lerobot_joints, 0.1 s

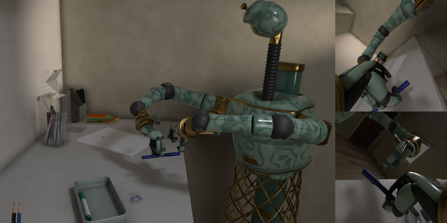R joints -62 116 -126 90 -22 -54 -78, 413 -182 80, 9 33 -94, 24 91 34, 2, tips 15 26 90, 16 44 92, 6 37 53. L joints 105 -1 77 65 -22 -48 -63, 358 -164 113, -9 -32 -94, 25 91 -34, 16, tips 14 -19 90, 14 -59 91, 5 -37 63. Torso joints 517. Camera 1073 482 502, -69 -67 -27, -70 71 5
{"right_j1.pos": -62.1, "right_j2.pos": 115.7, "right_j3.pos": -125.8, "right_j4.pos": 90.4, "right_j5.pos": -21.8, "right_j6.pos": -54.0, "right_j7.pos": -78.1, "right_grip.pos": 2, "right_thumb_x.pos": 14.5, "right_thumb_y.pos": 26.3, "right_thumb_z.pos": 90.4, "right_index_x.pos": 15.8, "right_index_y.pos": 44.2, "right_index_z.pos": 91.9, "right_middle_x.pos": 5.5, "right_middle_y.pos": 37.0, "right_middle_z.pos": 53.2, "left_j1.pos": 105.0, "left_j2.pos": -1.0, "left_j3.pos": 77.4, "left_j4.pos": 65.1, "left_j5.pos": -22.3, "left_j6.pos": -48.0, "left_j7.pos": -63.3, "left_grip.pos": 20, "left_thumb_x.pos": 14.1, "left_thumb_y.pos": -19.5, "left_thumb_z.pos": 90.3, "left_index_x.pos": 14.3, "left_index_y.pos": -58.9, "left_index_z.pos": 91.1, "left_middle_x.pos": 5.3, "left_middle_y.pos": -36.7, "left_middle_z.pos": 62.6, "t1.pos": 517.0}

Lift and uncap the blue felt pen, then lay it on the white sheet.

{"right_j1.pos": -62.1, "right_j2.pos": 115.7, "right_j3.pos": -125.7, "right_j4.pos": 90.5, "right_j5.pos": -21.8, "right_j6.pos": -53.9, "right_j7.pos": -78.1, "right_grip.pos": 0, "right_thumb_x.pos": 14.7, "right_thumb_y.pos": 31.9, "right_thumb_z.pos": 88.0, "right_index_x.pos": 17.0, "right_index_y.pos": 37.7, "right_index_z.pos": 88.2, "right_middle_x.pos": 5.5, "right_middle_y.pos": 37.0, "right_middle_z.pos": 53.1, "left_j1.pos": 104.6, "left_j2.pos": -0.8, "left_j3.pos": 77.4, "left_j4.pos": 65.7, "left_j5.pos": -22.6, "left_j6.pos": -47.4, "left_j7.pos": -63.9, "left_grip.pos": 20, "left_thumb_x.pos": 14.2, "left_thumb_y.pos": -19.2, "left_thumb_z.pos": 90.4, "left_index_x.pos": 14.3, "left_index_y.pos": -58.9, "left_index_z.pos": 91.1, "left_middle_x.pos": 5.3, "left_middle_y.pos": -36.7, "left_middle_z.pos": 62.9, "t1.pos": 517.0}
